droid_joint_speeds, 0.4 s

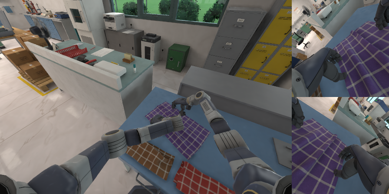R joints 28 55 -44 32 72 -60 -63, 655 -248 825, -1 6 -100, 70 71 4, 46, tips 15 16 124, 21 77 125, 4 77 125, -12 79 122, -28 80 109. L joints -25 52 -61 48 5 -91 106, 517 -96 825, 5 -1 -100, -80 -60 -4, 46, tips 15 -16 125, 21 -77 126, 4 -78 125, -13 -78 122, -28 -80 109. Torso joints 627. Base. Head 0 44. Camera 117 -2 1492, 72 0 -70, 0 -100 0

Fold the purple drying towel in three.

[-0.01, -0.01, 0.01, -0.03, 0.00, 0.04, -0.04, 0.52, 0.000, 0.000, 0.000, 0.000, 0.000, 0.000, 0.000, 0.000, 0.000, 0.000, 0.000, 0.000, 0.000, 0.000, 0.000, -0.03, 0.01, 0.01, -0.08, 0.00, 0.06, 0.01, 0.52, 0.000, 0.000, 0.000, 0.000, 0.000, 0.000, 0.000, 0.000, 0.000, 0.000, 0.000, 0.000, 0.000, 0.000, 0.000, 0.000, 0.000, 0.000, 0.000, 0.00, 0.00]
